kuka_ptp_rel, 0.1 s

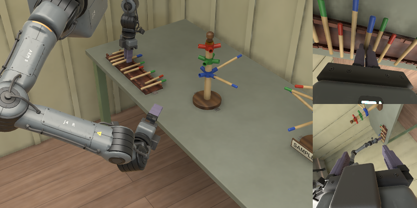R joints -35 72 7 105 -47 57 126, 308 -307 331, 11 98 -18, -33 -13 -93, 94. L joints 35 87 -121 100 -9 -8 -45, 48 523 52, -8 -7 -99, 67 -74 -1, 10. Torso joints 539. Base. Camera 494 -1316 1156, -13 79 -59, 99 14 -3

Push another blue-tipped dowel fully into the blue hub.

R: PTP_REL {A1 0.09, A2 0.03, A3 -0.04, A4 -0.04, A5 0.00, A6 0.03, A7 0.02}
L: PTP_REL {A1 1.35, A2 0.52, A3 1.86, A4 2.42, A5 -4.88, A6 -1.32, A7 7.56}
L: GRIP(0.0)
